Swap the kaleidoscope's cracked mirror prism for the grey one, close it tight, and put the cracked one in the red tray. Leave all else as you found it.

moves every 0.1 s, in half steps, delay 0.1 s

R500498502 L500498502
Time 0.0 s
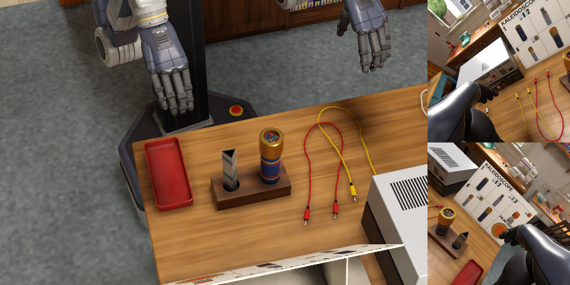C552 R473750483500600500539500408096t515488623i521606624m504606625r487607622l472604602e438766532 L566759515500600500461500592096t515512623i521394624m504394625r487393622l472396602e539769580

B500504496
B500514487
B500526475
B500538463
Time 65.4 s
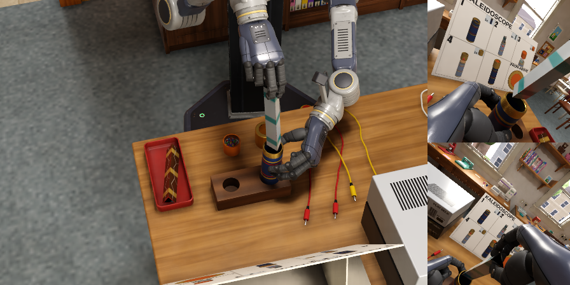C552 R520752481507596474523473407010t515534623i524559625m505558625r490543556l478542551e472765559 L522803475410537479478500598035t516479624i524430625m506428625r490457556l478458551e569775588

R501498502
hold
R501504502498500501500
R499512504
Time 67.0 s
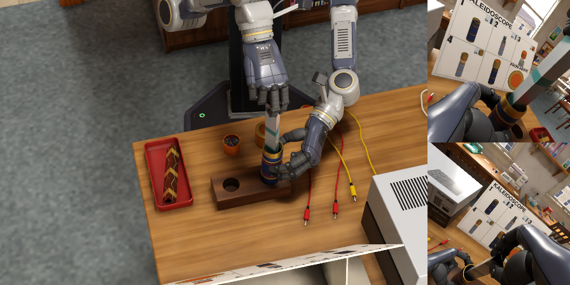C552 R521759477502599489524489404010t515534623i524559625m505558625r490543556l478542551e473761552 L522803475410537479478500598035t516479624i524430625m506428625r490457556l478458551e569775588

hold
Lt502465488
hold
R499498502
R497498503
Rt500515496i497489496
hold
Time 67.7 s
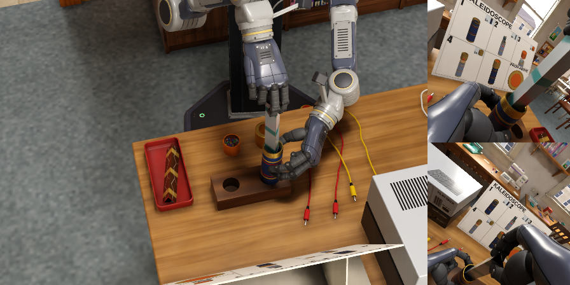C552 R521759477502599489524489404010t515534623i524559625m505558625r490543556l478542551e473761552 L522803475410537479478500598035t515479624i524430625m506428625r490457556l478458551e569775588

hold
R501518498502500501500
R502538493505500503500
R504558491509500502500
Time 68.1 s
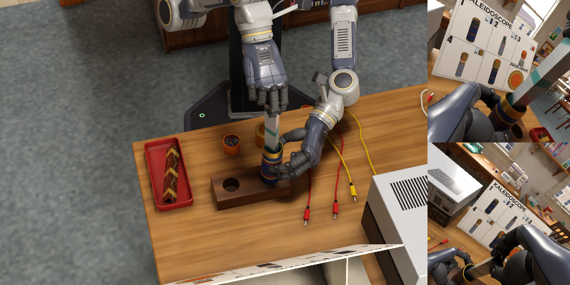C552 R521761477502599490524490403010t515534624i524559626m505558625r490543556l478542551e473761553 L522803475410537479478500598035t515479624i524430625m506428625r490457556l478458551e569775588

R504572491509500502500
R501580496509500502500
R500576500508500500500
R501562502506500498500
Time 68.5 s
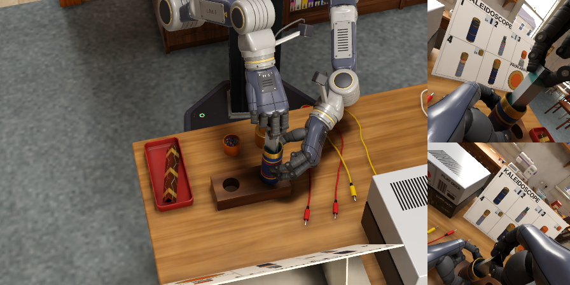C552 R522776475500600497524497403010t515533624i524559625m505558625r490543556l478542551e472763556 L522803475410537479478500598035t515479624i524430625m506428625r490457556l478458551e569775588

R501546502502500499500
R499524502t502517493i498491496m500492496
hold
hold
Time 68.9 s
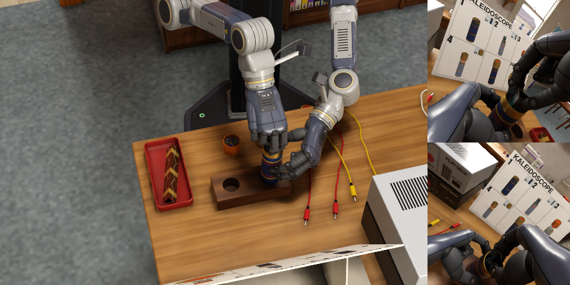C552 R522787475500600500524500403010t515533624i524559625m505558625r490543556l478542551e472765559 L522803475410537480478500598035t515479624i524430625m506428625r490457556l478458551e569775588

hold
R501498504500498500500t501512496i499492497m500494497
Rt500504499i500497499m500498499
R501498502t500499500i500501500m500501500
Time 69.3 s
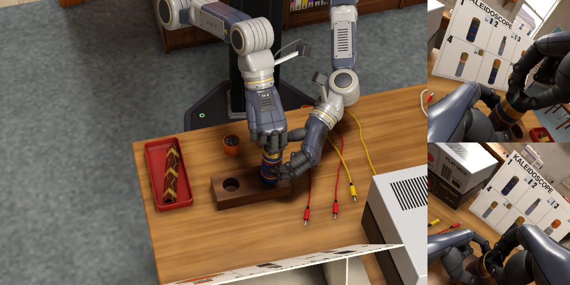C552 R522787475500600500525500403010t516534623i524560625m505558624r490543556l478542551e472765559 L522803475410537479478500598035t515479624i524430625m506428625r490457556l478458551e569775588

R501494502500502500500t500498500i499502500m500502500
R501480502t500497500i499503500m500504500
R501466502500500500500t500496500i500504500m500504500
R497456505500496500500t500488501i500514500m500515501r500498504l501498503
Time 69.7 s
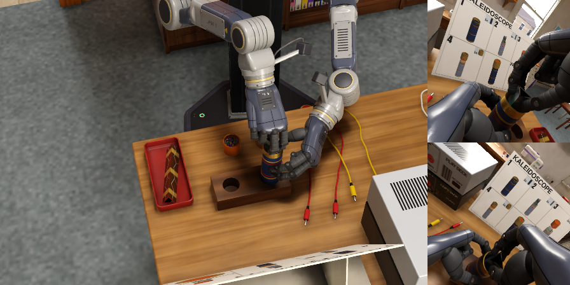C552 R522785475500600500524500403015t515531624i524562625m505560624r490543556l478542551e472765559 L522803475410537479478500598035t515479624i524430625m506428625r490457556l478458551e569775588

R492454510500494500500t500480501i500520500m501521501l500499503
R480470526500490500500t500484500m501518500r500498507l500499504
R466490542500484500500t500490500r500500504l500499502
R451512559500482500500r500500504l500500502
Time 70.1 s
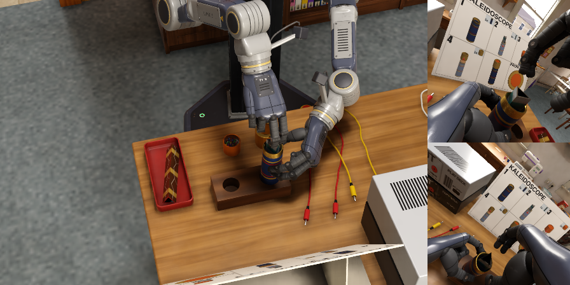C552 R520777478500600500529500404052t515514624i524581625m506580625r490541560l478541554e471764558 L522803475409537479478500598035t515479624i524430625m506428625r490457556l478458551e569775588

R446528568502480499500r500500502l500500502
R446542570502480499500r500500502
R451554565500480500500r500500502l500500502
R459568555501480502500
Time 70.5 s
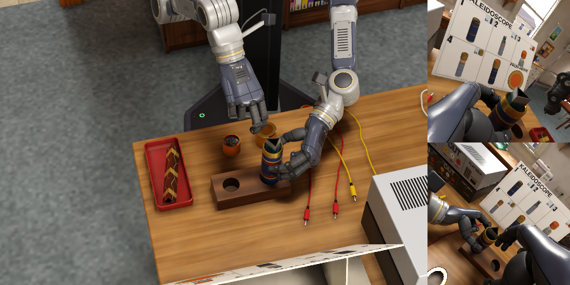C552 R508783491500600500543500410058t515510624i524583625m506583625r490541564l478540557e465772573 L522803475410537479478500598035t515479624i524430625m506428625r490457556l478458551e569775588

R466578542501480502500r500499501l501500501
R477584529500480500500
R487584520500482500500l501499501
R493566512500486500500
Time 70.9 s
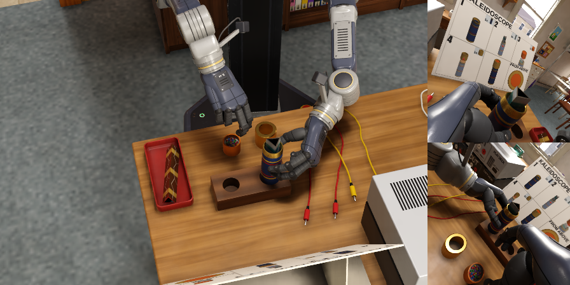C552 R500800501500600500557500418058t515510624i524583625m506583625r490540566l478540558e465776591 L522803475410537479478500598035t515479624i524430625m506428625r490457556l478458551e569774588

R497544505500492500500
R501522502
hold
R501498502
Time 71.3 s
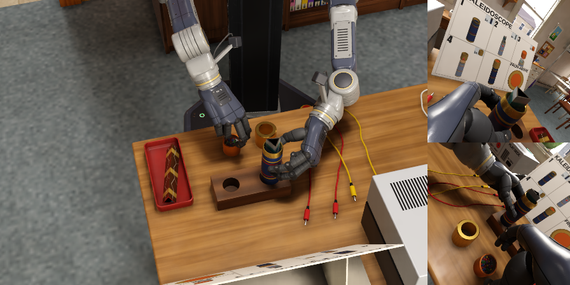C552 R499811502500600500562500422058t515510624i524583625m506583625r490540566l479539559e465776595 L522803475410537479478500598035t515479624i524430625m506428625r490457556l478458551e569774588

hold
R501500502 Lt501465488m500519493
R500510500
R501522498
R502532499
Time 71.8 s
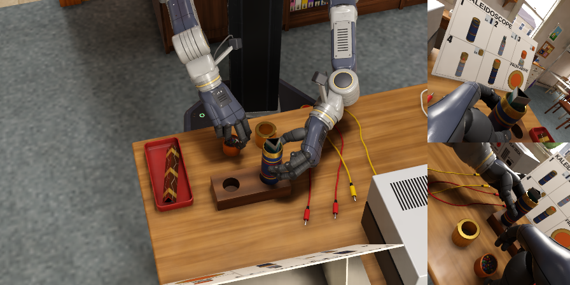C552 R499812502500600500562500422058t515510624i524583625m506583625r490540566l479539559e465776595 L522803475410537480478500598035t515479624i524430625m506428625r490457556l478458551e569774588

R500538500500498500500
R501536502
R499526502
R501514502
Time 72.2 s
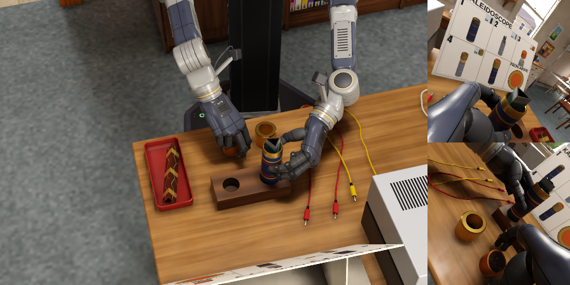C552 R500820502500600500563500422058t515510624i524583625m506583625r490540566l479539559e465776595 L522803475410537480478500598035t515479624i524430625m507428625r490457556l478458551e569774588

hold
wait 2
Rt500509500i500491500m500492500
Rt500512500i500488500m500488500
Rt500511500i500488500m500488500
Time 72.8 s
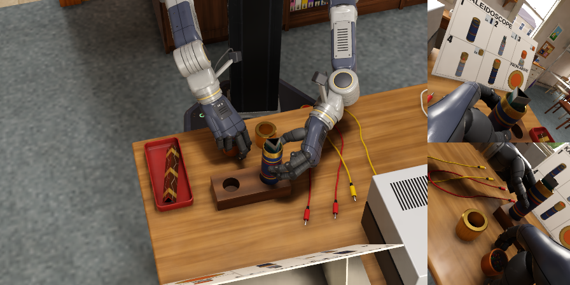C552 R500821502500600500563500422055t515512625i524581625m506582625r490540566l479539559e465776595 L522803475410537480478500597035t515479624i524430625m507428625r490457556l478458551e569774588

Rt500510500i500489500m501489500
Rt500503499i499498500m500499500
Rt501518496i499493498m500495498r500500498l500500498
Rt503531490i498487496m499489495r500500497
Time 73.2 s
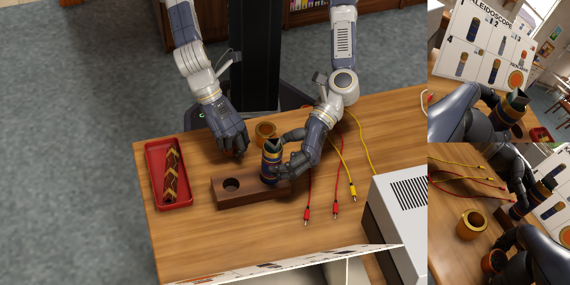C552 R500821502500600500563500422037t515519625i524571626m506571626r490540566l479539559e465776595 L522803475410537480478500597035t515479624i524430625m507428625r490457556l478458551e569774588

Rt503534488i498483495m500485494r500500497l501500497
R501490502t503534488i497480495m500482494r500500497
R501472502r500500497l501501498
R503446497r500500497l500500498
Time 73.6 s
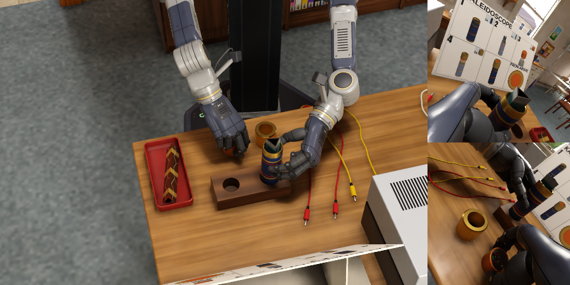C552 R500821502500600500563500422034t515523624i524572625m506571625r490540563l479539557e465776595 L522803475410537480478500598035t515479624i524430625m507428625r490457556l478458551e569774588

R506422492r500500497l500500498
R512408484
R521404478i498481494r500501497l500501498 Lt503465488
R529406469
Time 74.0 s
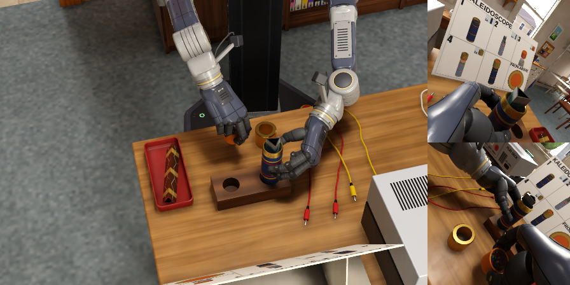C552 R501805500500600500563500422034t515522624i524571626m506570625r490540559l479540554e465776590 L522803475410537479478500597035t515479624i524430625m507428625r490457556l478458551e569774588

R533412462
R538418455r500501499l500501499
R544424449e501464404
R547432444
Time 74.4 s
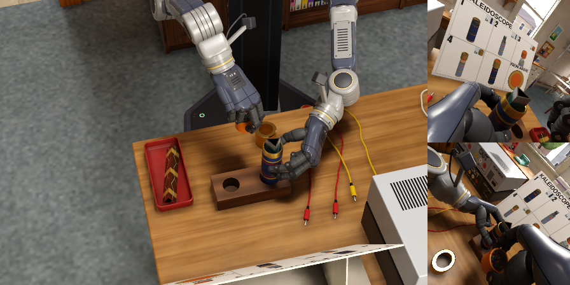C552 R508785491500600500563500422034t515522624i525570625m506570625r490541557l478541552e464771572 L522803475410537479478500597035t515479624i524430625m507428625r490457556l478458551e569774588

R547442442t504535488r499501499l500501499
R542464449
R531492463
R521514478
